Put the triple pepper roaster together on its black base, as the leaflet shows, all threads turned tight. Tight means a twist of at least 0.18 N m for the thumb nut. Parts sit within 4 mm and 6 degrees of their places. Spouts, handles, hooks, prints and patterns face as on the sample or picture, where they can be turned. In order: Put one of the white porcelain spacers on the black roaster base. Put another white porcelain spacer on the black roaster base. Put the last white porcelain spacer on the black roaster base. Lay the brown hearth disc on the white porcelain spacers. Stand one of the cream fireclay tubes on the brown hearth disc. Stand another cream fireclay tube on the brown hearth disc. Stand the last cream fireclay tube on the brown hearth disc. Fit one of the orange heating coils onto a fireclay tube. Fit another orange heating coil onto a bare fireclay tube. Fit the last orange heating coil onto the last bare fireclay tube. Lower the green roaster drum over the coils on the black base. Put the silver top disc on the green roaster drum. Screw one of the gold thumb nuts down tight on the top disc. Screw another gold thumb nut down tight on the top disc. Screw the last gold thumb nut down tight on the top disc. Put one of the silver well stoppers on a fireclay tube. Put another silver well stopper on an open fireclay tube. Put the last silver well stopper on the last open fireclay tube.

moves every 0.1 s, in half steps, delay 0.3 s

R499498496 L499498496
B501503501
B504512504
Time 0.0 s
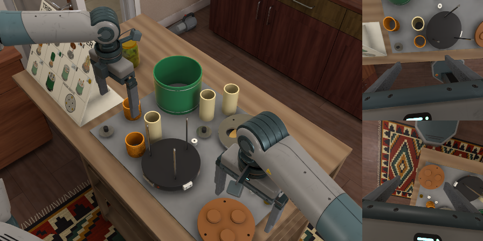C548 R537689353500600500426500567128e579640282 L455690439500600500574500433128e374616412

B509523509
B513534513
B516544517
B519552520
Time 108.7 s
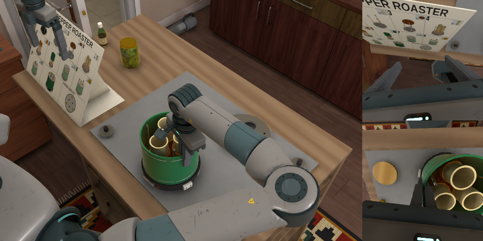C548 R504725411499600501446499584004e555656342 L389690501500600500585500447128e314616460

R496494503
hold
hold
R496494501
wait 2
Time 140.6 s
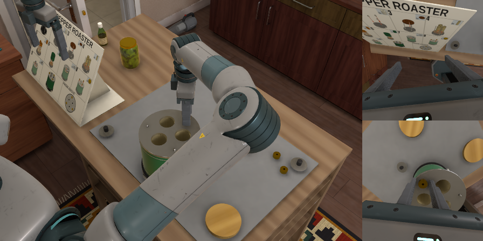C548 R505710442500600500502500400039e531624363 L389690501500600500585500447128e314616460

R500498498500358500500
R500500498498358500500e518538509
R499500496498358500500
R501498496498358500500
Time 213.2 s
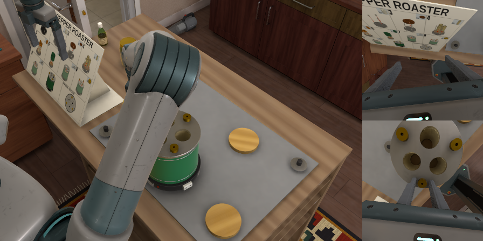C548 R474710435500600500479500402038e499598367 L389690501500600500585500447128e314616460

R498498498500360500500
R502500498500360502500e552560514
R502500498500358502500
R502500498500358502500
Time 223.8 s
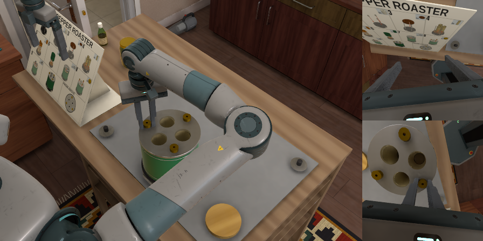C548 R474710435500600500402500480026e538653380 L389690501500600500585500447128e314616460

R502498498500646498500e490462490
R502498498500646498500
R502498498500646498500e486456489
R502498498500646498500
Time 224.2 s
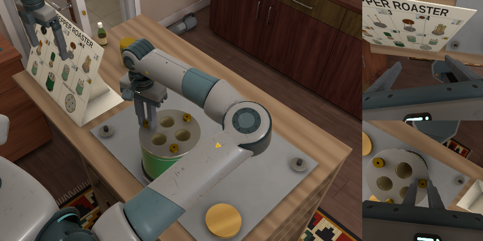C548 R474710435499600500418500558026e537648378 L389690501500600500585500447128e314616460

R502498498500648498500e482454489
R502498498500648498500
R502498498500646498500e478452490
R502498500500646498500
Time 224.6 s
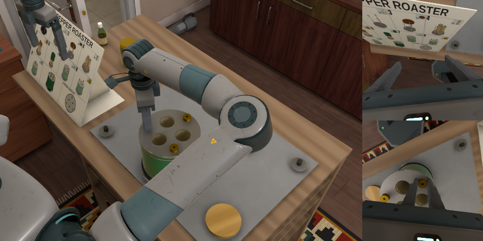C548 R474710435499600500481500598026e535641375 L389690501500600500585500447128e314616460

R502498500500646500500e472450491
R502498500500648500500
R502498500500648500500
R502498500500646500500e464448493
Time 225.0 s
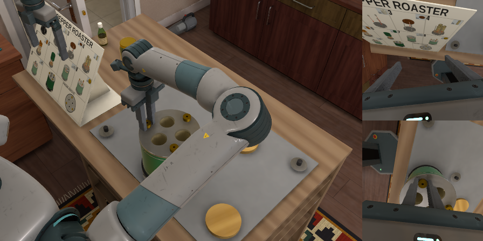C548 R474710435500600500571500570026e532633373 L389690501500600500585500447128e314616460

R502498500500646500500
R502498500500646500500
R502498500500648500500e452444493
R502498500500646500500
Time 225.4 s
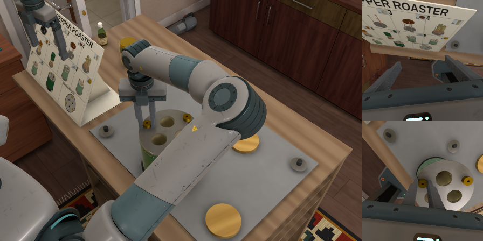C548 R474710435500600500600500490026e527624371 L389690501500600500585500447128e314616460

R502498500500646500500
R502498500500646500500e436444494
R502498500500648500500
R504498499500642500500
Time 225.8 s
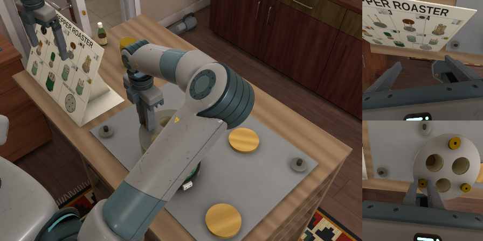C548 R474710435500600500556500417026e519614369 L389690501500600500585500447128e314616460

R504498499500622498500
R504498499500596498500
R504498499500558498500
R504498499500528498500
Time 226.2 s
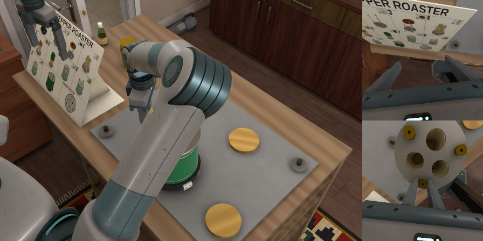C548 R474710435499600500474500403026e508604367 L389690501500600500585500447128e314616460

hold
hold
hold
R504498499500500498513
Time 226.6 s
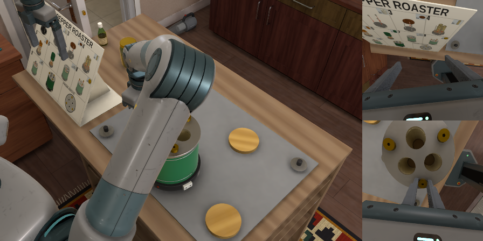C548 R474710435499600500443500418026e501599367 L389690501500600500585500447128e315616460

hold
R502498498
R499500496500498500500
R497498494500492500500
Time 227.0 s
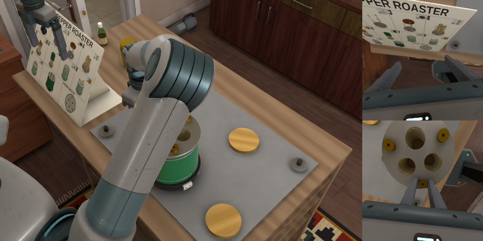C548 R475710436500600500443500418039e501599367 L389690501500600500585500447128e315616460

R499498496500470500500
R499500496500440500500e553536508
R502500498500404500500e580558511
R502500498500378500500
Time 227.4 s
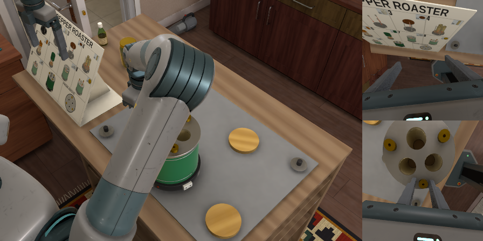C548 R474710436500600500445500416039e501599367 L389690501500600500585500447128e314616460

R504498497500362500500
R502498498500358500500
R499498496500356500500
R499500496500356500500e552560514
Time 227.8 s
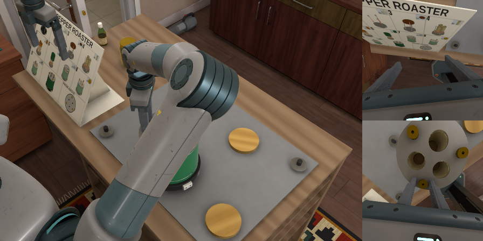C548 R474710436500600500499500400039e511606368 L389690501500600500585500447128e314616460

R500500498500354502500
R502500498500354502500
R502498498500354500500e536558516
R501498496500354500500
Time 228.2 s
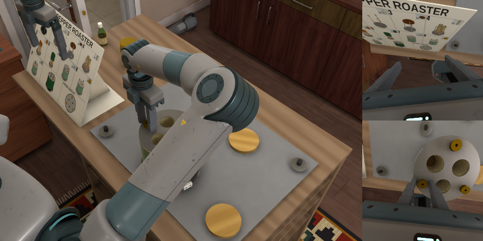C548 R474710436501600500576500434039e522617370 L389690501500600500585500447128e314616460

R499498496500354500500e525550515
R500500498500356500500
R500500498500356500500
R500500498500354500500e519550517
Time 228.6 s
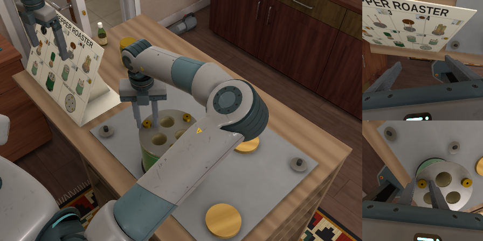C548 R475710436500600500599500516039e529627372 L389690501500600500585500447128e314616460

R499498496498354500500
R499498496498354500500
R499498496500354500500e515546515
R502500498500354500500
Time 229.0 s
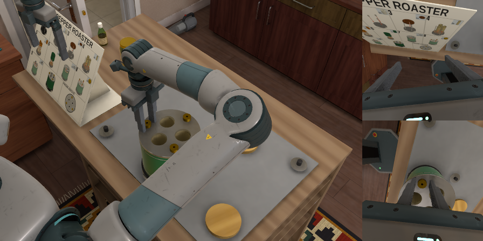C548 R474710436500600500552500586039e533635374 L389690501500600500585500447128e314616460

R502500498500354500500
R502500498500354500500e507542517
R500498498500354500500
R499498496500360500500e504530511
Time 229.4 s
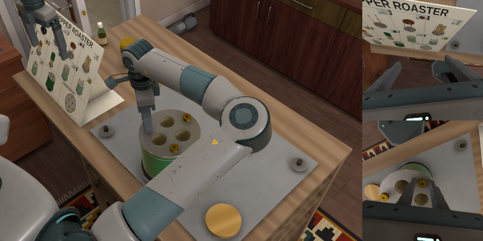C548 R474710436500600500468500595039e536643376 L389690501500600500585500447128e314616460

R499498496500378500500e502518508
R499498496500406500500
R499498496500442500500
hold
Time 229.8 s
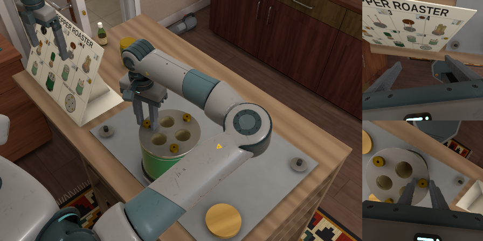C548 R474710436500600500408500538039e537650379 L389690501500600500585500447128e314616460

hold
hold
hold
R502498498500500500482
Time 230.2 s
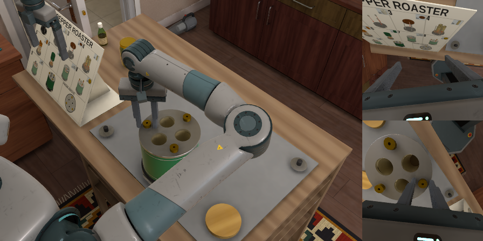C548 R474710436500600500400500505039e537651379 L389690501500600500585500447128e314616460

hold
hold
hold
R502498498500506500500
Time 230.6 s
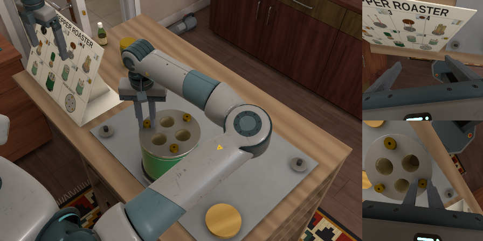C548 R474710436500600500400500505025e537651379 L389690501500600500585500447128e314616460

R502498498500530500500
R502498498500560500500
R502498498500596500500e493472493
R502498498500622500500
R502498498500638500500
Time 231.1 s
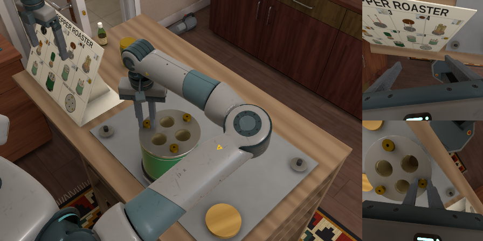C548 R474710436500600500401500514025e537651379 L389690501500600500585500447128e314616460

R502498498500644500500e488460490
R500498498500646500500
R500498498500646500500e484454489
R500498498500646500500
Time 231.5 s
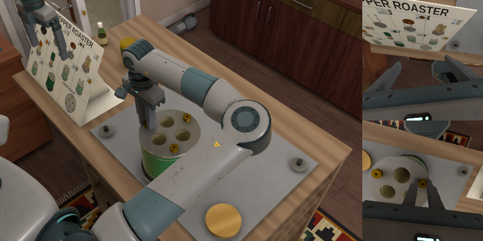C548 R474710435500600500435500576025e536646377 L389690501500600500585500447128e314616460

R500498498500646500500
R500498498500646500500e480454490
R500498498500646500500
R500498498500646500500
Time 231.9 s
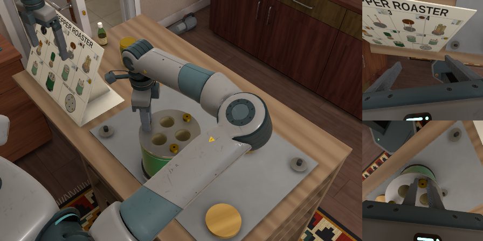C548 R474710435500600500516500599025e534638375 L389690501500600500585500447128e314616460

R502498498500646500500e471450489
R502498500500644500500
R502498500500644500500
R502498500500646500500e462448491
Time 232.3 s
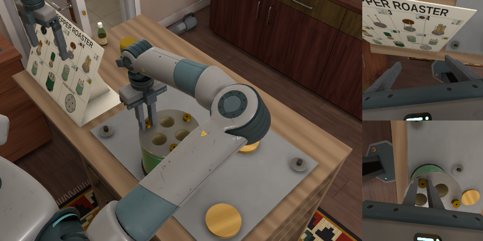C548 R474710435500600500586500551025e531630373 L389690501500600500585500447128e314616460

R502498500500646500500
R502498500500646500500
R502498500500646500500e447444492
R502498500500646500500
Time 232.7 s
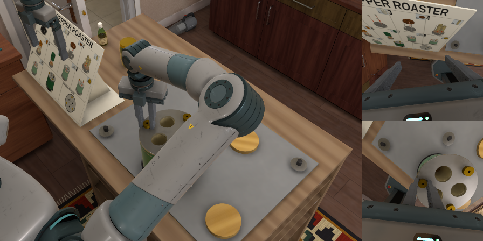C548 R474710435500600500595500468025e525621370 L389690501500600500585500447128e314616460

R502498500500646498500
R502498500500646498500
R502498498500640498500
R502498498500622498500
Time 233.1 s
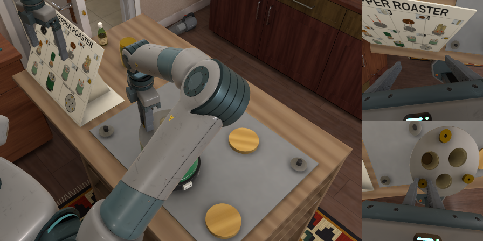C548 R474711435499600500537500407025e517611368 L389690501500600500585500447128e314616460

R502498498500598498500
R502498498500560498500
hold
hold
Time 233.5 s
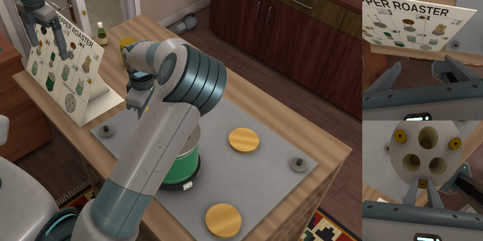C548 R474711435500600500461500408024e506602367 L389690501500600500585500447128e314616460

R502498500502508500500
hold
hold
R502498498500504500515
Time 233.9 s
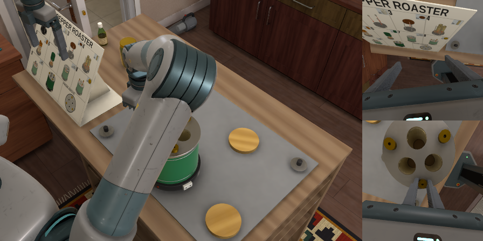C548 R474711435500600499446500416024e502600367 L389690501500600500585500447128e314616460

hold
hold
hold
hold
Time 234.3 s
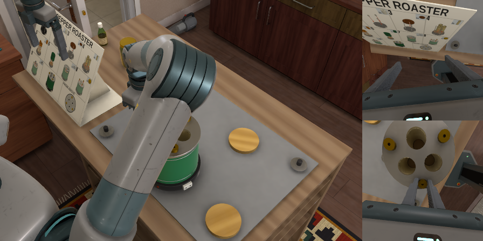C548 R474711436500600500444500417039e501600367 L389690501500600500585500447128e314616460

R499488496
R500474498
R507454505502496500500
R515438513502490500500
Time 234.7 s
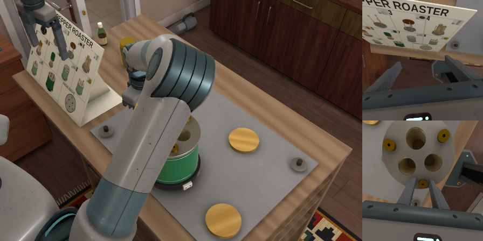C548 R474710436500600499443500418039e501600367 L389690501500600500585500447128e314616460

R532438530500474500500e543526502
R551452551500456500500e566556524
R573480572500434500500e589590548
R588506589500414500500e583606563
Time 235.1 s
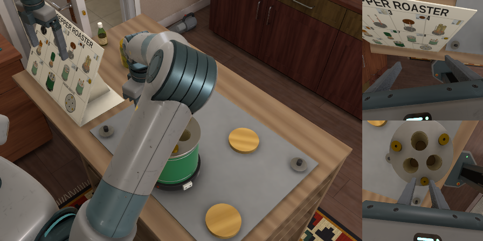C548 R476703437500600500446500416039e502598365 L389690501500600500585500447128e314616460

R593534594500404500500e569612574
R593558594500402500500e551612576
R583584584500412500500e539610574
R571608572502428500500e530606570
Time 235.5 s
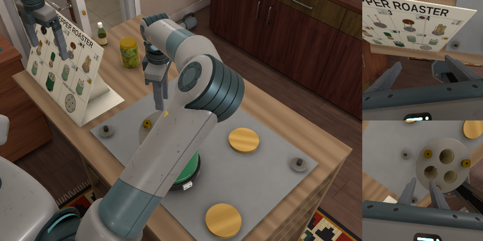C548 R488699450500600500484500401039e514610370 L389690501500600500585500447128e314616460

R556628556502446498500
R543642543502462498500
R530644527502476498500
R517642515502486500500
